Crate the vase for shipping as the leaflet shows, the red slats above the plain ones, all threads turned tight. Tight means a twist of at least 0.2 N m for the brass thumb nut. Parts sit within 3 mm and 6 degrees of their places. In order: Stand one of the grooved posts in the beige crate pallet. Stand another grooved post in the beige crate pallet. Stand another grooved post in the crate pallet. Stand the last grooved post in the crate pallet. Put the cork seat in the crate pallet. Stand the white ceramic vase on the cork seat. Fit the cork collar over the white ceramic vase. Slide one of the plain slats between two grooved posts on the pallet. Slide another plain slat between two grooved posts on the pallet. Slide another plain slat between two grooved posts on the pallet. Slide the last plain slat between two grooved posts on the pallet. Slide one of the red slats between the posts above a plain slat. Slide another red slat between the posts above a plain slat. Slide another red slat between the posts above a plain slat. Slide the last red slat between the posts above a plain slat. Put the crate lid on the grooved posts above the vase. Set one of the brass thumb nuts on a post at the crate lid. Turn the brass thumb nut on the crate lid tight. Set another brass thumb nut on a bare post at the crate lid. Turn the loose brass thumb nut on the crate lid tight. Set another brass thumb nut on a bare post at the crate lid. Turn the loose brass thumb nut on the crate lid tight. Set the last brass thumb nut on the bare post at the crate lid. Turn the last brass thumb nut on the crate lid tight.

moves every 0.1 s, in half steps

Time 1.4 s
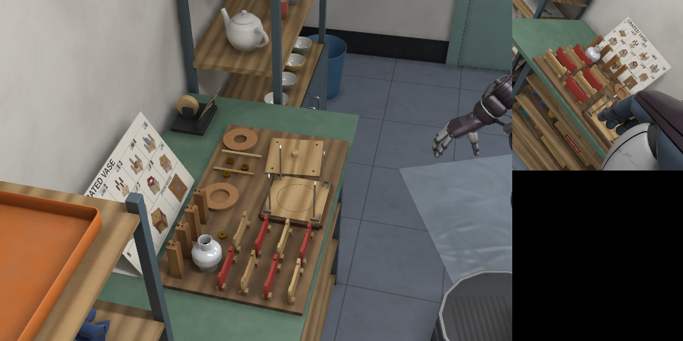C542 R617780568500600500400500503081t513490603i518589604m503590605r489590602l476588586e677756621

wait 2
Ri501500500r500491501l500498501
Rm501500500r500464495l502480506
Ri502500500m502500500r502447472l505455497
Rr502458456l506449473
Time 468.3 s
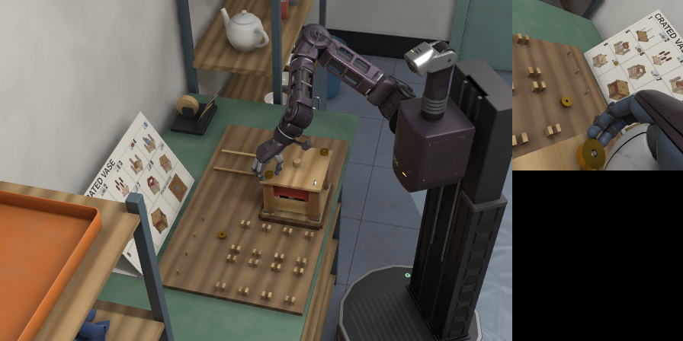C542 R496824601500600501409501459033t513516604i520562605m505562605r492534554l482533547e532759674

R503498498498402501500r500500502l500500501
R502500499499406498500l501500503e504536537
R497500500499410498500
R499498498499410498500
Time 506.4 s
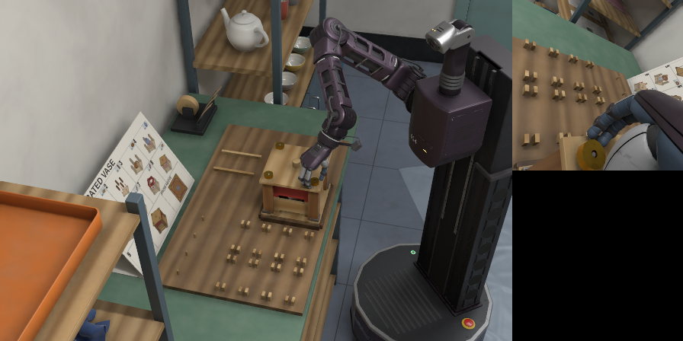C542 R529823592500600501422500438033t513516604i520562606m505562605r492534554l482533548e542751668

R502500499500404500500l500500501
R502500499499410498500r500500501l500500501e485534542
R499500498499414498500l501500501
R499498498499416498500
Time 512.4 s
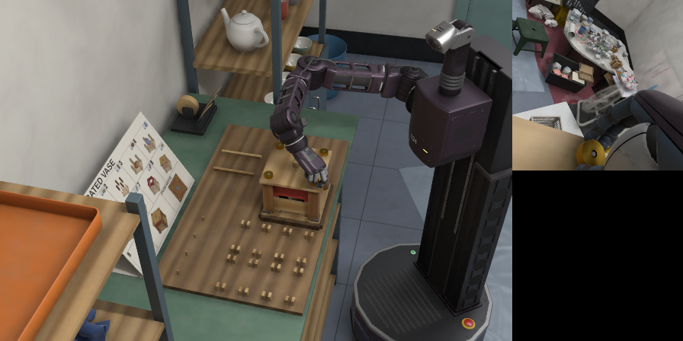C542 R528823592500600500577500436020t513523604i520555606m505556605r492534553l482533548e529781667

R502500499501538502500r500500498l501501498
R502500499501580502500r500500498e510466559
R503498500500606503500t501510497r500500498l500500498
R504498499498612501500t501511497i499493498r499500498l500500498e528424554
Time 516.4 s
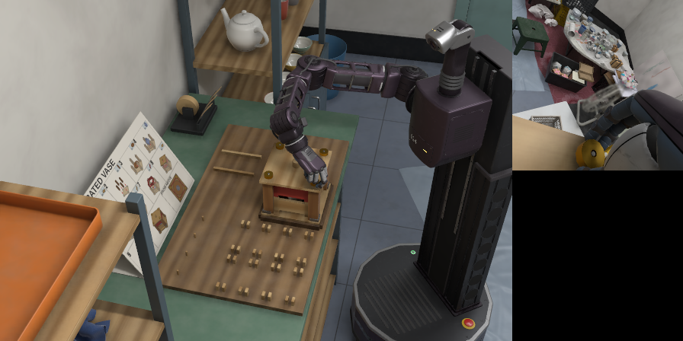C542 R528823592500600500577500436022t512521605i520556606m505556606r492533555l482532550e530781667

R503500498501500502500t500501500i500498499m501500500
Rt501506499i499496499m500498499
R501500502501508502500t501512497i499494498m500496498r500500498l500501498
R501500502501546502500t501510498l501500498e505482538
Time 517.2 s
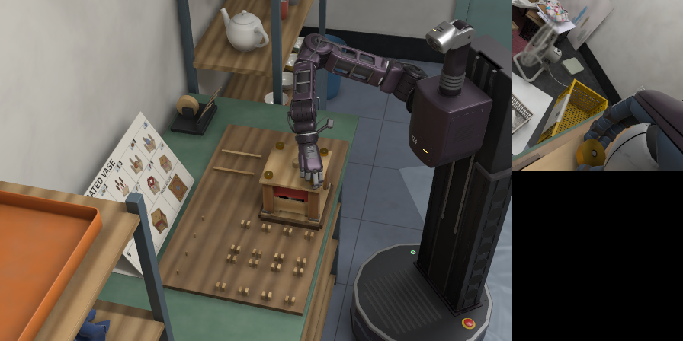C542 R528823592499600501509501400019t512523604i520554606m506556605r492533552l483533546e533770678

R502500499497586500500m499493498r500500498l500500498
R502500499498578501500r500500498
R503500500500576500500e536432467
R503500500500576500500t502512497m500494498r499501498l500501499e512476475
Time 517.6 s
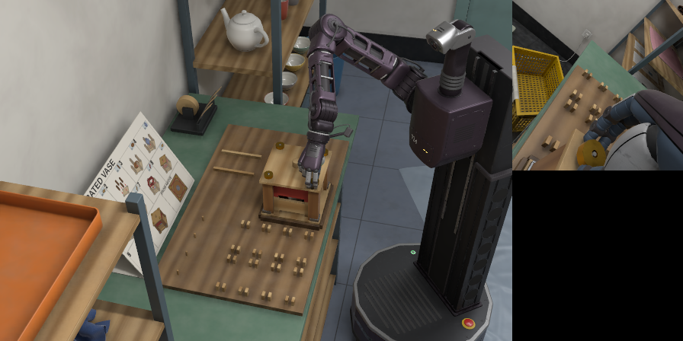C542 R529823592500600501454501411019t512523604i521554606m505556605r492533550l482533545e542751674

R502500499498580501500e496502473
R502500499498592501500
R502500499500606500500e515478421
R502500496500614500500
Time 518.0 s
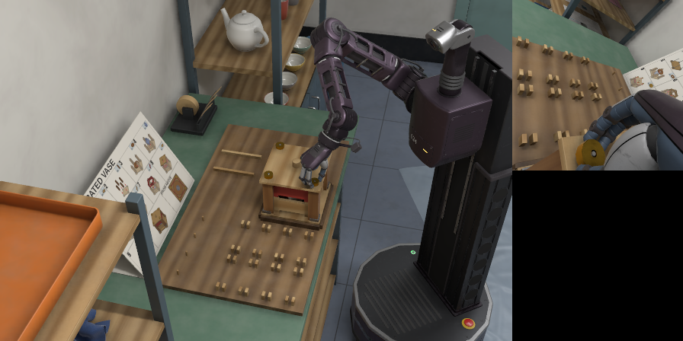C542 R528823592500600501409500460019t513523604i521554606m505555605r491534548l482534544e543749664

R502500496500616500500r500501499l500501499e535474393
R502500499500616503500e543478391
R502500499501612502500t502510498i499495498m500495498e553482394
R503500498501578502500t501504499i499498499m500498499e543488426
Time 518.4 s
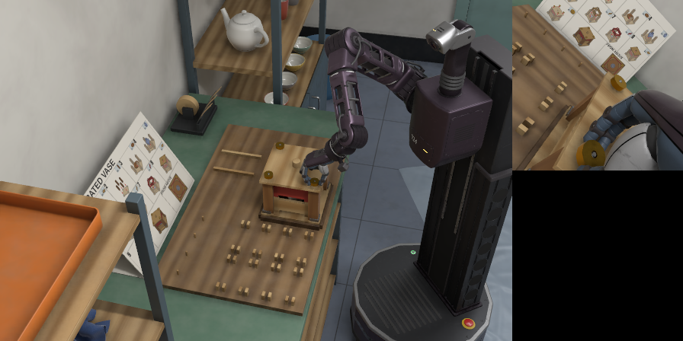C542 R528823592500600501407499537019t512522604i520554605m505555605r492535548l482535543e551745643

R503500498500540500500t500499500i500501500m500501500r500499501l500499501
R502500499500508500500t500497500i500503500m500503500e510494490
R503500500500486500500t500495500i500505500m500504500
R503498500500448500500t500494500i500508500m500506500r500500503l501499503
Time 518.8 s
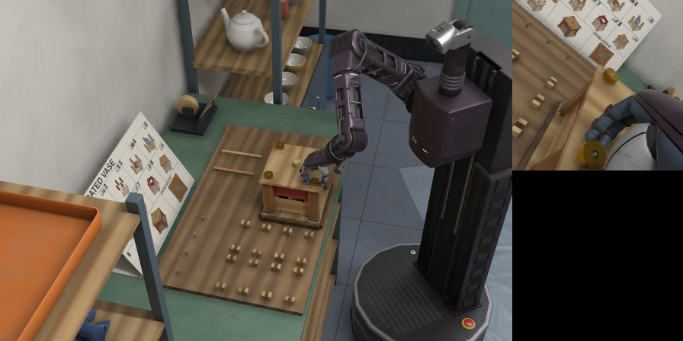C542 R529823591500600501407499538028t512519604i520558605m505560605r492534549l482534544e554744639

R503498500500412500500t501496500i500506500m500504500r500500503
R503500500499394498500t501499500i500503500r500499503e448518603
R503500500499388498500r500499502l500500501
R500500500500390500500i499499500r500500502l500500501
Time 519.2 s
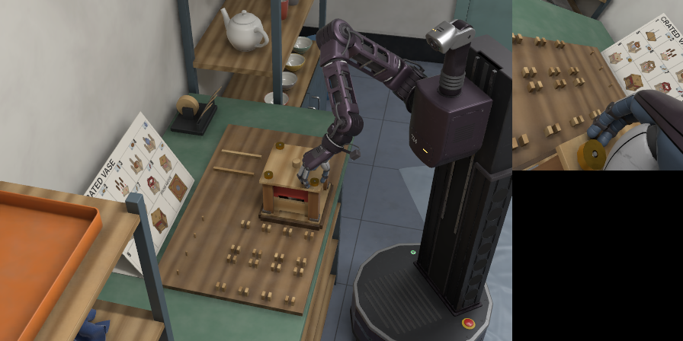C542 R528823592500600501406500465033t513517604i520563605m505563605r492533552l482533547e546746656

R503498500500390500500r500500502l500500501
R503500500500394500500l500500501e478532584
R500500500499402498500r500500502l500500501
R500498497499408498500l500500501e477546551
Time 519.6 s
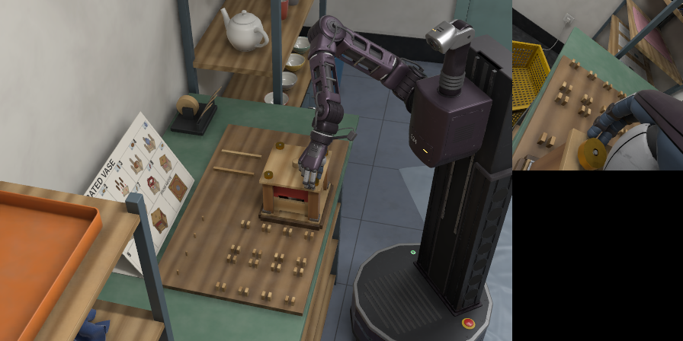C542 R529823592500600501454501411033t513517604i519562605m505563605r492533555l482533548e541752673

R500498497499414498500r500501501l500500501
R500498500500418500500l500500501
R500500500500412500500l500500501
R500500500500404500500
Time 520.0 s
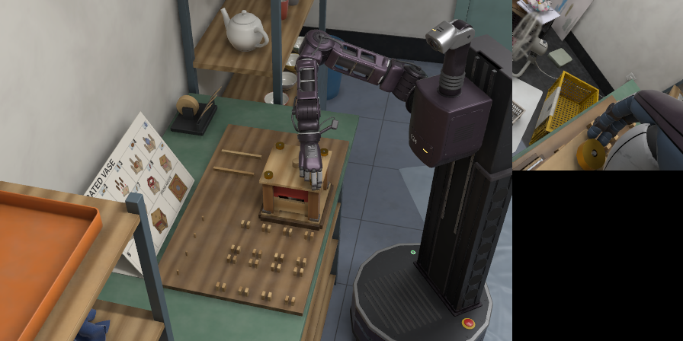C542 R528823592499600501513501401033t513517604i519562605m505563605r492534555l482533549e534767679

R499500498499398498500
R500500497499392498500t500501500i500499500m500499500e479560442
R503500498500410500500t500510500i500495500m500489500
R505500497500442500500
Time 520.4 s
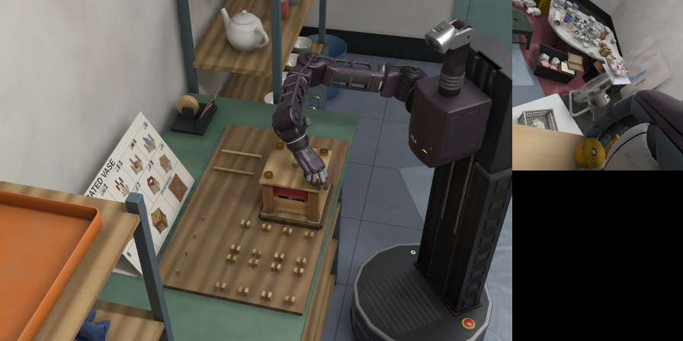C542 R528823592500600500572500431023t513522604i519559605m506557606r492534555l482533550e530780670

R504500499501472502500t500504500i500495500m500495500
R503500500t500499500i500495500m500501499
Rt500501500i500499500m500497499
Rt500507498i500497499m500494498
Rt501512497i500495498m500492498r500500497l501500498
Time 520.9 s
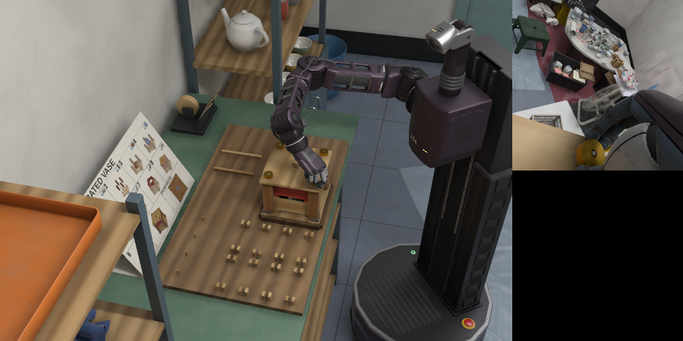C542 R528823592499600500577501436021t513522605i520557606m505556606r492534555l482533550e529781667

R503500500500510500500t501514496i499493498m500491497
R503500500500550500500e504482541
R503500500500592500500m499492497r500500498l501500498
R503498500500610500500r500500498e521442568
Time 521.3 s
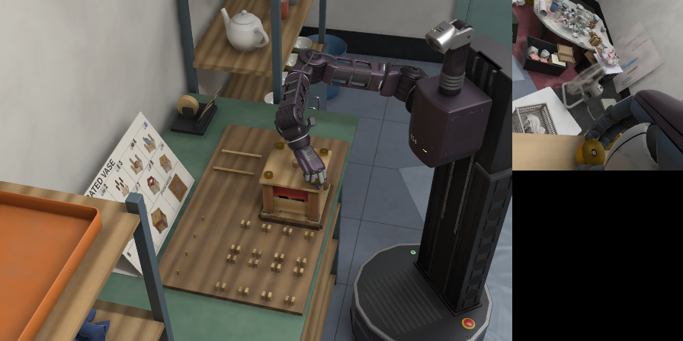C542 R528823592499600501552501415019t512524604i520556605m506555605r492534552l483533547e530778673

R503498500497610500500r500500498l500500498
R504498499497598500500e539400517
R504498499498586501500r500500498l500500498
R503498498500582500500
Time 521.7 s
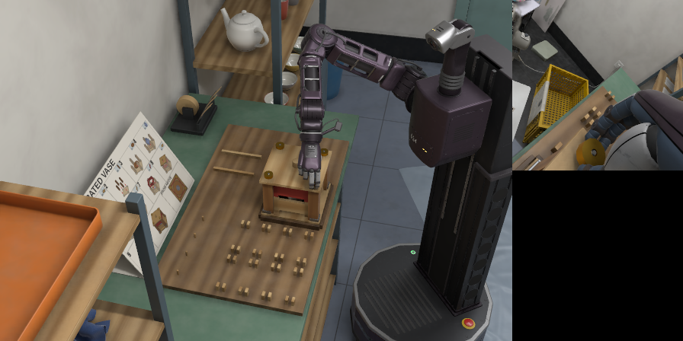C542 R528823592500600501485501401019t512524604i520556605m505555605r492534550l482533545e538759678

R504498499500580500500e533438467
R503498498500580500500t503513496r500501498l500501499e509482474
R503498498500584503500e499498467
R503498498500596503500
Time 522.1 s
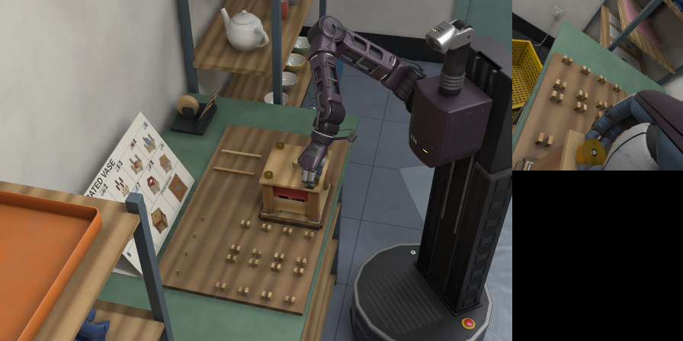C542 R528823592501600501433501426019t512524604i520556605m505555605r492534548l482534543e541752671

R502498496501610502500e520472413
R502498496501614502500
R502498496501616502500r499501499l500501499e539474392
R502500496501616502500e553470387
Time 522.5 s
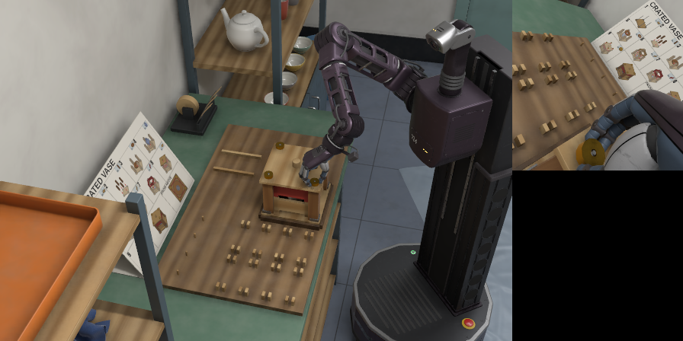C542 R529823592501600500400501495019t513523604i520556605m505554605r492535547l482534543e546747653

R502498496501604502500t502509498i499496499m500495499e558474395
R502498496501568502500t500502500i500499500m500499500r501499500l500499501
R500498497501530502500t500499500i500502500m500502500r501499501
R502498499501502502500t501497500i500504500m500503499
